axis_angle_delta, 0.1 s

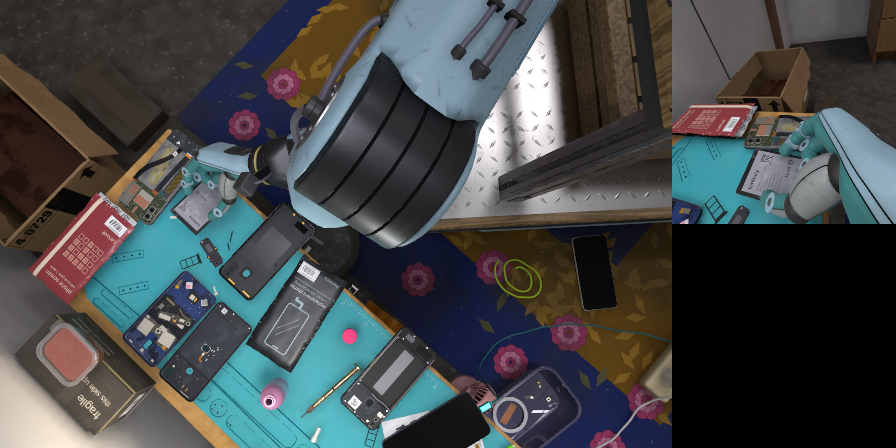R 768 226 47, 54 51 -67, 68 -73 0, 28, tips 15 16 124, 15 73 125, 6 45 63, -10 43 57, -22 42 52. Camera 541 384 892, 1 -13 -99, -100 5 -2

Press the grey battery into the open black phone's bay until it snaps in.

position: 0.0 0.0 0.0; gripper: 1.2; thumb: 0.1 1.4 -0.2; index: 0.1 -1.3 -0.2; middle: 0.0 0.0 0.0; ring: 0.0 0.1 -0.1; little: 0.0 0.0 -0.1
